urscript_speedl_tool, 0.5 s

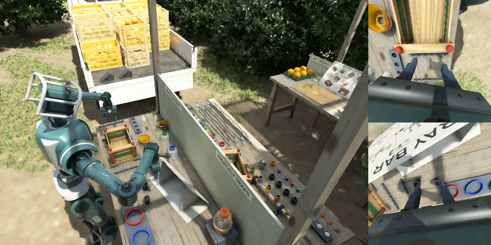R -174 1083 914, 0 100 -1, 41 -1 -91, 44. L -560 1082 1444, 0 100 0, -99 0 -17, 60. Base. Camera 1297, 0 61 79, 100 0 0

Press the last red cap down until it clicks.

halt
